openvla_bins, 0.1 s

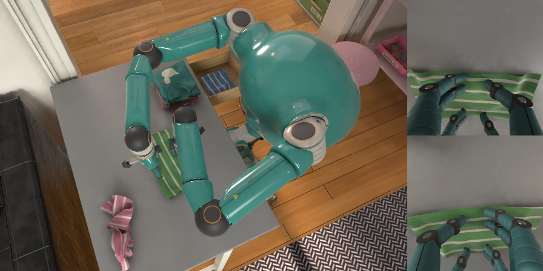R -168 110 1112, 7 43 90, -48 -78 41, 31, tips 0 -24 145, 12 23 146, -12 23 146. L -86 72 1135, -13 52 84, 48 78 -41, 30, tips 0 24 146, 12 -23 146, -12 -23 147. Base. Camera 1740, 2 -50 -87

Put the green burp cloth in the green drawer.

128 128 128 128 128 128 46 128 131 127 128 126 128 128 126 128 128 128 128 128 128 128 60 128 128 128 128 128 128 128 128 128 128 128 128
